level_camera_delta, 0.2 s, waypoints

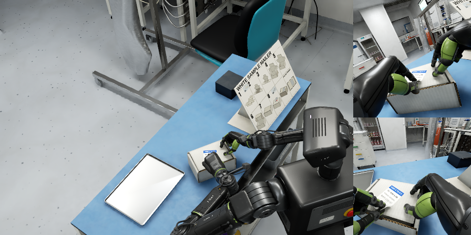R 58 1500 1172, -63 77 -12, -32 -12 94, 16, tips 17 25 124, 15 69 125, 7 43 74, -10 40 66, -21 39 59. L 13 1496 1108, -3 81 59, 51 52 -69, 0, tips 15 -40 125, 17 -50 125, 7 -45 63, -10 -42 56, -22 -41 51. Base. Camera 1593, -8 73 68, 99 11 0

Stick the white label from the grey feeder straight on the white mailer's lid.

R502511500500500498512t486488500i500500500m500500500r500500500l500500500 L500501501491514509501t502480492i505520491m500501500r500500500l501501501
